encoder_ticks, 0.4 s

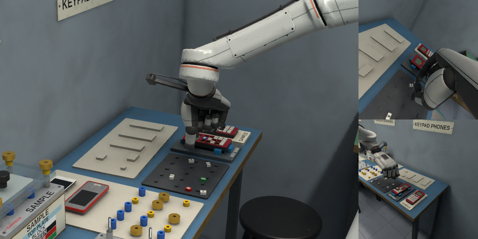R joints -16 16 105 -63 77 92, 609 19 58, 5 1 -100, 22 -98 0, 0, tips 25 53 155, 27 78 157, 9 63 91, -14 60 81, -31 59 74. Torso joints 425. Base. Camera 41 1292 705, 40 -83 -38, -89 -45 5
1865,2226,3246,1328,2929,3099,0,25,53,155,27,78,157,9,63,91,-14,60,81,-31,59,74,425,0,0,2048

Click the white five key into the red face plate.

1900,2318,3114,1329,3161,3185,0,25,58,153,27,74,155,9,63,91,-14,60,81,-31,59,74,425,0,0,2048
